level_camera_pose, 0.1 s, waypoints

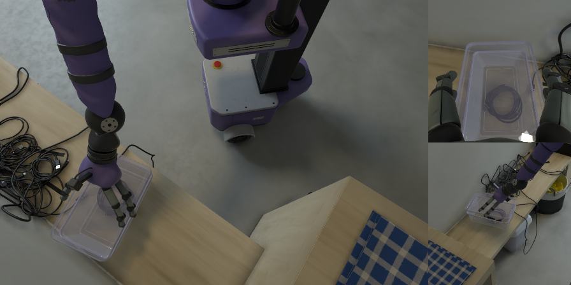R -284 668 77, -27 73 -63, -92 0 39, 126, tips 18 -81 143, 18 81 143, -18 87 139, -18 -88 139. Camera 787, 1 94 35, 100 -1 0
R429667269473573437408500539126t500500500i500500500m500500500r500500500

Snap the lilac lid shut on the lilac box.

R429668269473573437408500539126m500453513r500550514
